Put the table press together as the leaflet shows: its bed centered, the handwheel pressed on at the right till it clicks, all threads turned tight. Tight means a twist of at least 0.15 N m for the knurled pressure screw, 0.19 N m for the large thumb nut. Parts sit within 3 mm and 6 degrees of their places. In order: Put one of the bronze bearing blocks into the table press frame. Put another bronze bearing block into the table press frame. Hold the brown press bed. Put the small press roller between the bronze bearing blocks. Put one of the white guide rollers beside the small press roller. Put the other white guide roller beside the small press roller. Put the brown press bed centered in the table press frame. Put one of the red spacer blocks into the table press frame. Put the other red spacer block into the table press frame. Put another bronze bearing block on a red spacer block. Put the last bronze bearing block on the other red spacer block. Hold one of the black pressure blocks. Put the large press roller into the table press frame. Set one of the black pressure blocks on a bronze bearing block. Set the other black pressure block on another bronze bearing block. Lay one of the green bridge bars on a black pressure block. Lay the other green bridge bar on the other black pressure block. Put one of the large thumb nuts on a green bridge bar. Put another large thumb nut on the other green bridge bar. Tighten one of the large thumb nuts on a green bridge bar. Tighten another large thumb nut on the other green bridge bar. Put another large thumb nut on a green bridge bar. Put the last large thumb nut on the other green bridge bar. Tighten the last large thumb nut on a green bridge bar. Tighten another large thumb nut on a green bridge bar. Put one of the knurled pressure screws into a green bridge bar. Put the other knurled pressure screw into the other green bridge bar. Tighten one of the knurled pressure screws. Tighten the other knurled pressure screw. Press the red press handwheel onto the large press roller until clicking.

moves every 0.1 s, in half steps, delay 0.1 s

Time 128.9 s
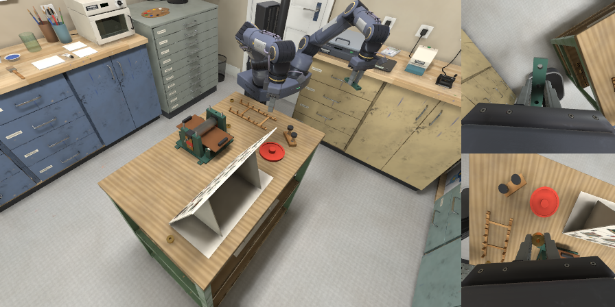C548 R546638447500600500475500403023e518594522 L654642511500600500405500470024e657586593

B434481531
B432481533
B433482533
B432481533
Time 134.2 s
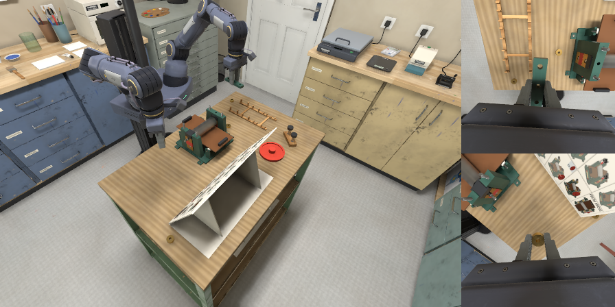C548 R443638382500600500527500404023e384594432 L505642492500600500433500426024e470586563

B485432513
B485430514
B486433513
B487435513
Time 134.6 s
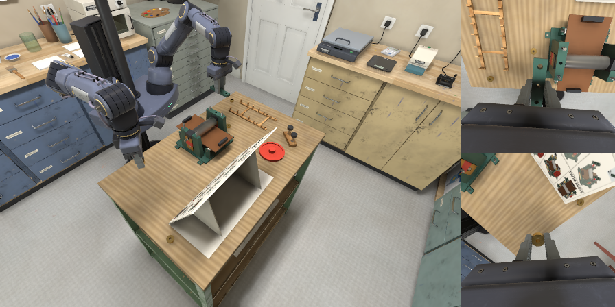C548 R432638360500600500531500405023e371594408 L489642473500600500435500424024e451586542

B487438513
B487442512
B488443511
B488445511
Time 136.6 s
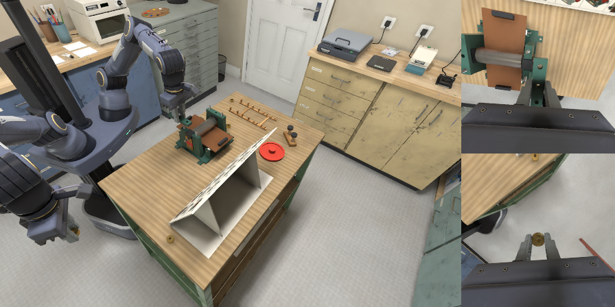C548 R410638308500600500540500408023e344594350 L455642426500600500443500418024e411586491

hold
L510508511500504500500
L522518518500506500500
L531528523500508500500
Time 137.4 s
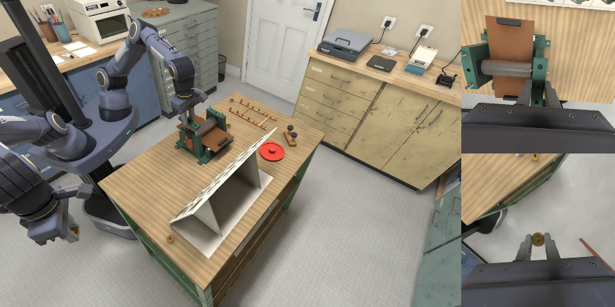C548 R410638308500600500540500408023e344594350 L463651430500600500438500422024e415589493

hold
hold
L499504503
L497512504499500498500
L497514504
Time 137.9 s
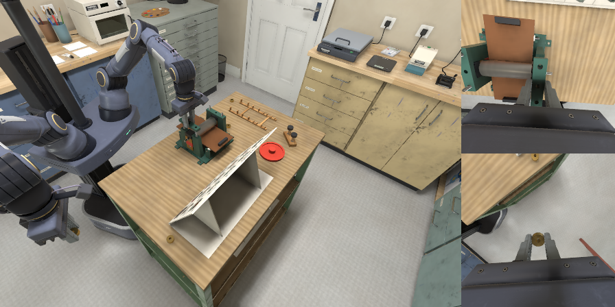C548 R409638308500600500540500408023e344594350 L463653430500600500438500422024e416589493

L499512503
L499514503
L497518504
L497526504
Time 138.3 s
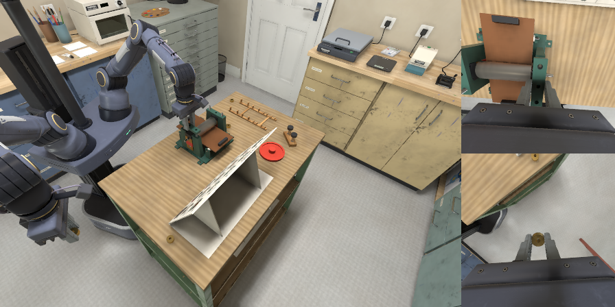C548 R410638308500600500540500408023e344594350 L463657430500600500438500422024e416589493

L499530503
L499520503
hold
hold
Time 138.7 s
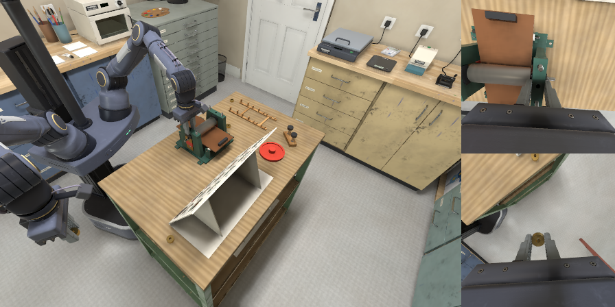C548 R410638308500600500540500408023e344594350 L463662430500600500438500422024e417590493

L498498501500500500510
hold
hold
L497498504
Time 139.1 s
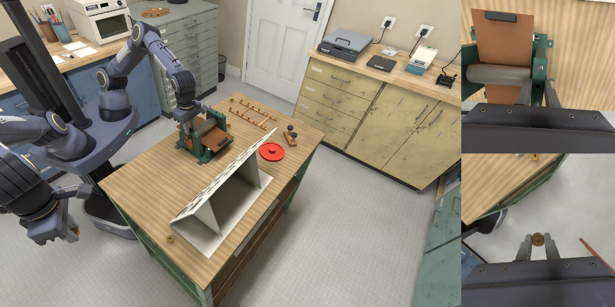C548 R409638308500600500540500408023e344594350 L463662430500600500438500422032e417590493

hold
hold
L499496503
L499474503500498500500
L500448504500496500514
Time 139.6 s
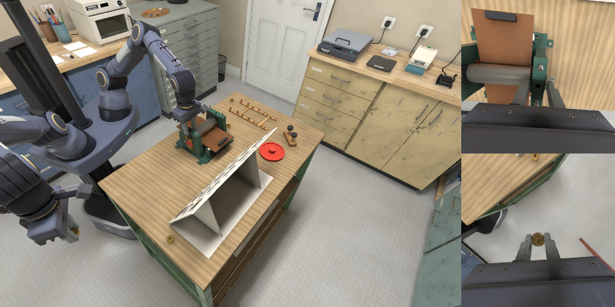C548 R410638308500600500540500408023e344594350 L463661430500600500438500422034e417590493

L505424515500486500500
L512418534500476500500
L523432562500472500500
L534460586500472500500
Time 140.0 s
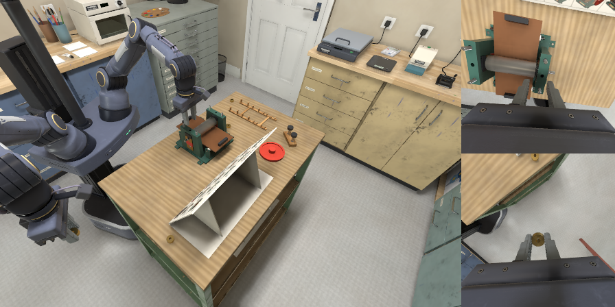C548 R409638308500600500540500408023e344594350 L465645435500600500448500415042e413586496

L540486598500472500500
L542504602500470500500
L543516604500470500500e507502552
L542522602500472500500e508506549
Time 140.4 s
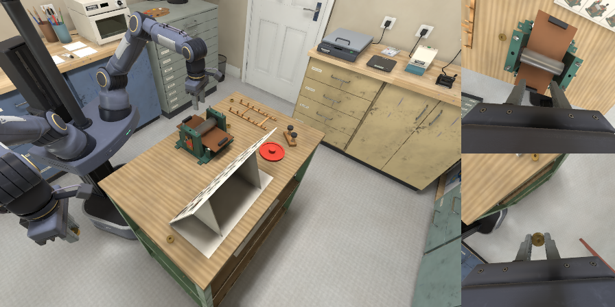C548 R410638308500600500540500408023e344594350 L474643456500600500468500405048e413585507

L541524604500470500500
L539524601500470500500
L542522602500470500500
L542522602500470500500
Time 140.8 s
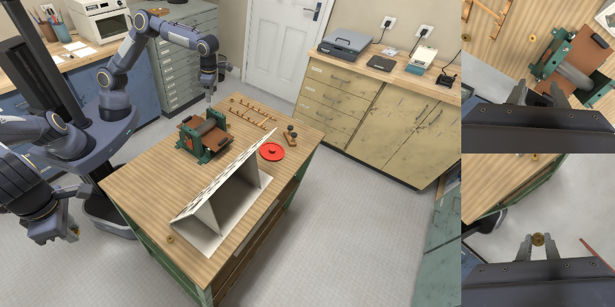C548 R409638308500600500540500408023e344594350 L484649477500600500490500400048e415586516

L542524602500470500500
L542524602500470500500
L541522600501472497500
L541524600501472497500
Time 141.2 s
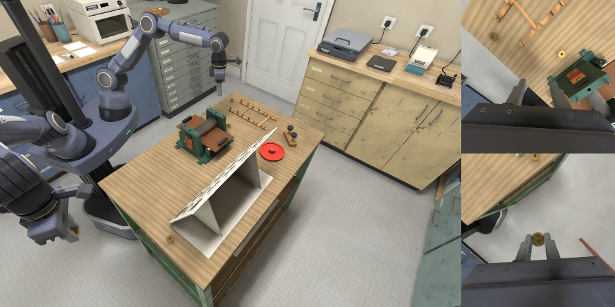C548 R410638308500600500540500408023e344594350 L494654499500600500513500401048e419591522

L539526601500470500500
L541532600500470500500
L539542595500470500500
L535554587500470500500
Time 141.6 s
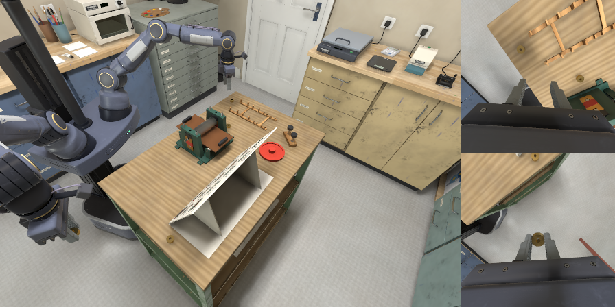C548 R410638308500600500540500408023e344594350 L503661520500600500534500406048e426601526

L527568567502472499500
L516578543502476499500
L506570522501484497500
L501550506
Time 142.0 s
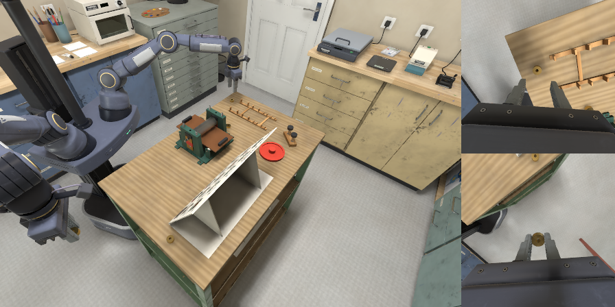C548 R410638308500600500540500408023e344594350 L508676533500600500552500414048e430611529

L498524501500500500500
hold
hold
hold
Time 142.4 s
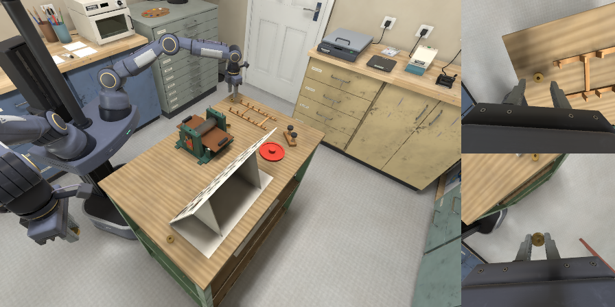C548 R410638308500600500540500408023e344594350 L509681533500600500553500415048e431612530

hold
hold
L497498499
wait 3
L496514500
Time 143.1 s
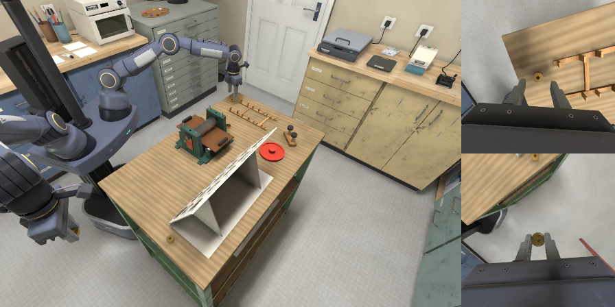C548 R410638308500600500540500408023e344594350 L509681533500600500553500415048e431612529

L496530500
L496538502499498498500
L496538502e504516513
L496530502e504516509
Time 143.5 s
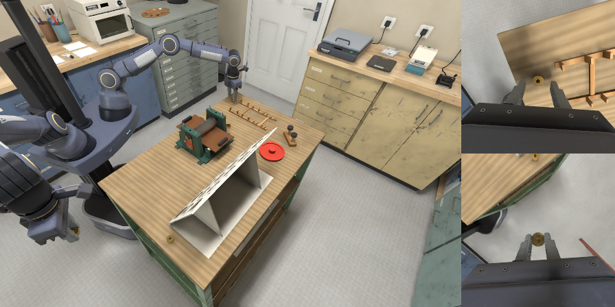C548 R410638308500600500540500408023e344594350 L508688533500600500553500415048e431613531

L497526499500500500468
L499514498
L498506501
hold
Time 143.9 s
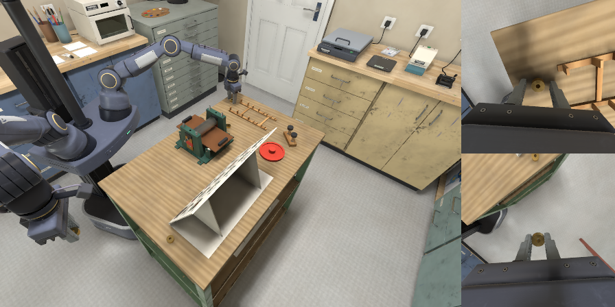C548 R410638308500600500540500408023e344595350 L508692533500600500553500415031e432615531

hold
hold
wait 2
R509500523500492500500 L497476495500496500490
R520502546500484500500 L497454484500488500500
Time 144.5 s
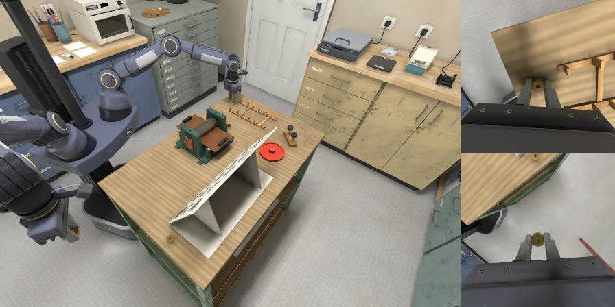C548 R410638309500600500540500408023e344594350 L508692533500600500554500416023e431614531

R533504569500474500500 L492440460500478500500
R540504583500468500500 L489438434500470500500
R544506592500466500500 L486438416500466500500
R544506592502466499500 L485444412500464500500
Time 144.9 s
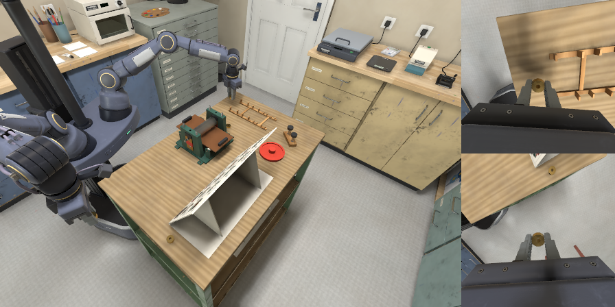C548 R418639324500600499558500419023e346591353 L507679522500600500568500427023e429606525

R547506593502464499500e527502505 L484446410500462500500
R548506595500464500500e533506504 L483446408498462501500
R546508596500464500500e537508509 L485446408498462501500
R546506596500466500500e541510511 L485448408500464500500
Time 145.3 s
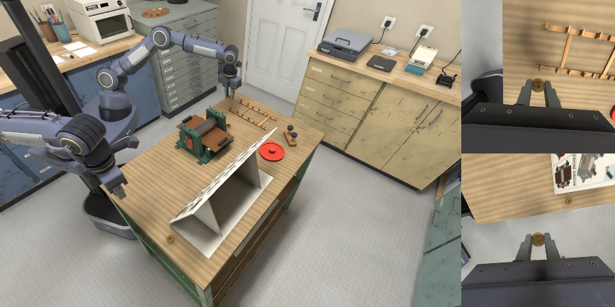C548 R429641344500600500578500437023e352592355 L503668502500600500586500449023e426599515

R547506597502464499500 L484448406500464500500
R546506596502464499500 L483448408500462500500
R546508596499464498500 L483448408500462500500
R547506593499464498500 L484450410500464500500
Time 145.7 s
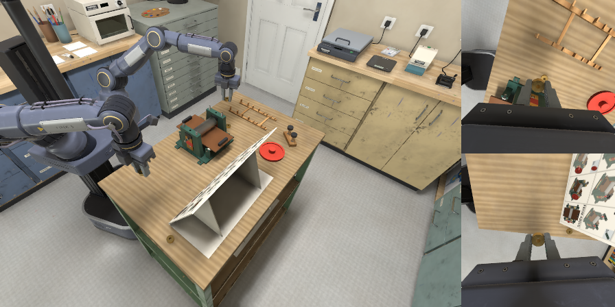C548 R439643365500600500592500460023e363594359 L500657482500600500597500475023e425597503

R547506593500464500500 L486454409500464500500
R547508597500464500500e569526533 L485458408499464498500
R545508594500466500500 L485476423500470500500
R546506596502464499500 L487494440500476500500
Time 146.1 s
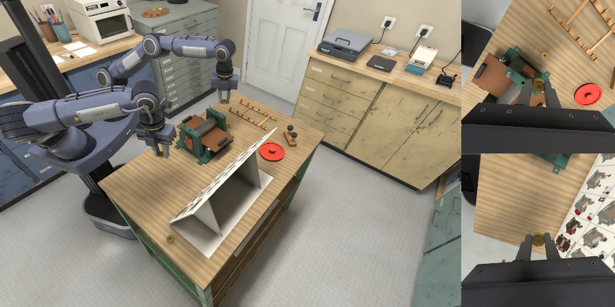C548 R450645385500600500599500486023e377598366 L497647462500600500600500501023e425602490

R548506595502464499500 L493518466500484500500
R547508597499464498500 L495530489
R546508596499464498500 L496524502
R544506592499466498500
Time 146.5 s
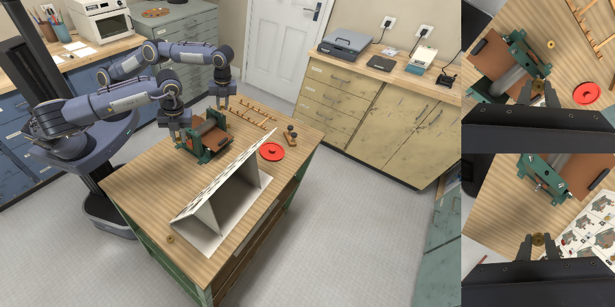C548 R461647406500600500599500513023e390602379 L496652456500600501599500511023e425602488

R541506587500468500500e553534579
R535508574502472499500
R522518547501484497500
R509524524499494498500
